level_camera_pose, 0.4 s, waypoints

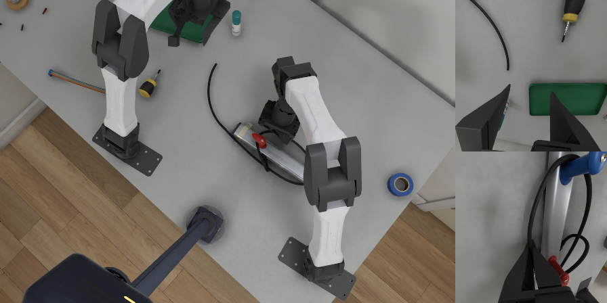R 153 1004 259, -19 94 -27, -36 -32 -88, 4. L -102 917 527, 0 100 -1, -85 0 53, 75. Camera 1026, -1 97 22, 100 1 0
R538751315481594473464468412004 L475729382500600499415500553075

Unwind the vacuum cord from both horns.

R528745321488595473464470412000
